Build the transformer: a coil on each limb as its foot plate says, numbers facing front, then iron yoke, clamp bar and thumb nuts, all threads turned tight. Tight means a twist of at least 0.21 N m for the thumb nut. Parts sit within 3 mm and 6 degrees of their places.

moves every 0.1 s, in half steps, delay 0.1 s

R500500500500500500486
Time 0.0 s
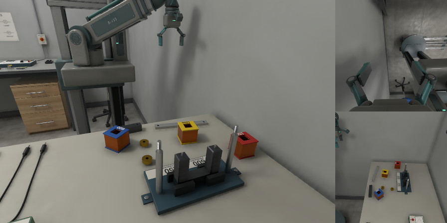C525 R503520483500600500407500464096e481474486

R498502490500498500500
R497506474500496500500
R494514442500490500500
R489522406500484500500
R482530377500480500500
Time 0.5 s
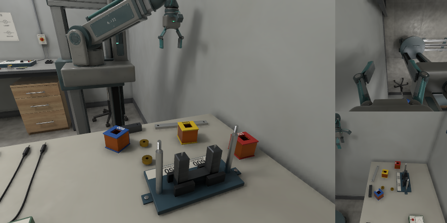C525 R503522477500600500408500460082e480475482

R476534361500478500500
R470538357498476500500
R466540355498474500500
R462540355498474500500
R458542357498474500500
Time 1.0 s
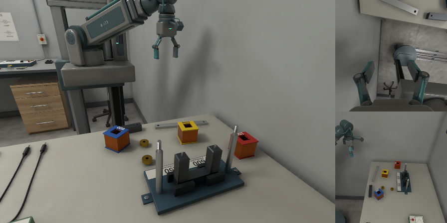C525 R498529450500600501415501447082e476481459

R454544359498474500500
R450544360498474500500
R446546362498474500500
R442548364498476500500
R438550368498476502500
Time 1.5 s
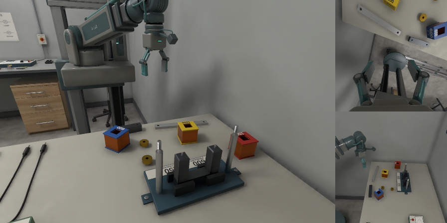C525 R487540417501600501429501430082e469488434

R434550370498474502500
R430550372496474500500
R426552374498474500500
R422554380498476500500
R419558384498476502500
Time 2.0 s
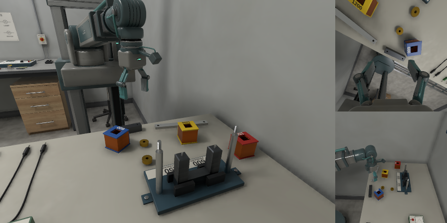C525 R472551389501600501443501418082e458497411

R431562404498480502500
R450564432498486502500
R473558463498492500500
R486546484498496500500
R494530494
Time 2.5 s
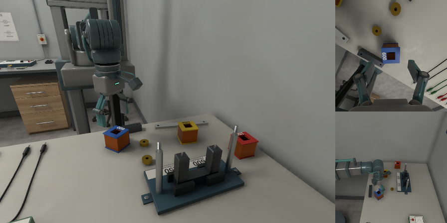C525 R460564372500600501454501411082e448508394

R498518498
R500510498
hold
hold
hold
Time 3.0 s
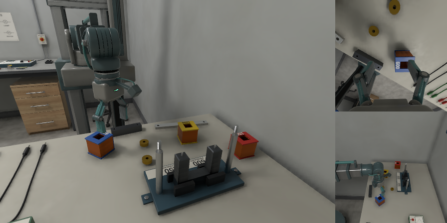C525 R459567371500600500454500411082e448511394

R494486496
R486472492
R467470479500502500500
R453486469
R457534471500504500500
R473580481
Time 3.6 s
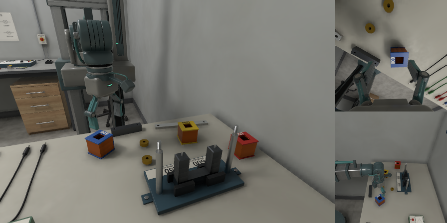C525 R456564369500600500453500412082e444508391

R488590494
R496570498
R498538500
R500516500
hold
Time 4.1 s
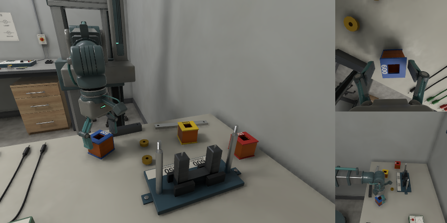C525 R451578366500600500452500412082e441520389

R500500500500500500460
R500500500500500500460
R500500500500500500460
hold
R500500500500500500460
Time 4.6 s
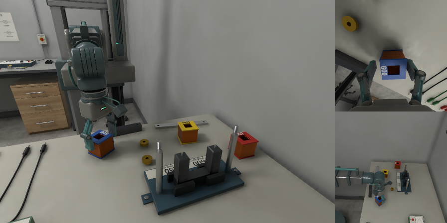C525 R451579366500600500452500412069e441520389

R502500502500500500460
R502500502500500500490
R500500500500500500490
R500500500500500500490
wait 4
R504484498500498500500
R514466494500494500500
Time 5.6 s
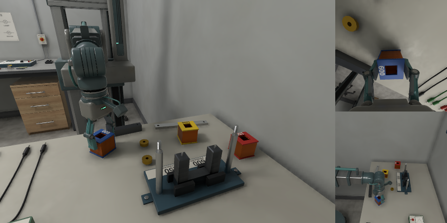C525 R451578366500600500452500412057e441520389

R549448483500484500500
R583438470500474500500
R613438459500464500500
R629438454500458500500
R635440452500456500500
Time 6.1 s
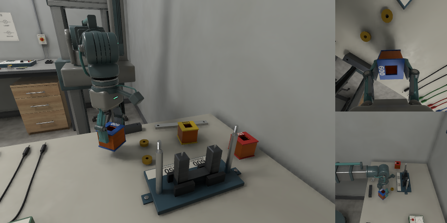C525 R463568362500600500465500406057e452512384

R635442452500456500500
R635442452500456500500
R635442454500458500500
R635442454500458500500
R635442454500456498500
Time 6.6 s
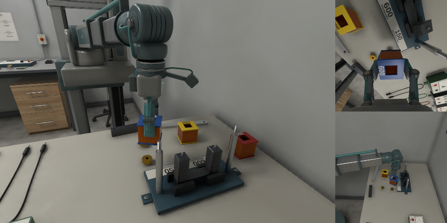C525 R493556351499600500497500400057e479501372

R633442452500456498500
R629446454500458498500
R611466461500464500500
R587492471500472500500
R553512482500484500500
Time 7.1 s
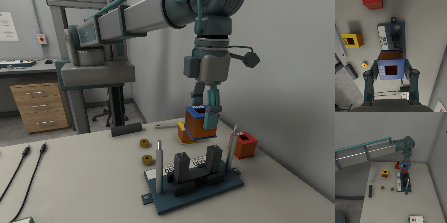C525 R522545341500600500529500404057e506491360

R524522491
R508520498
R502512500
R500504500500498500500
hold
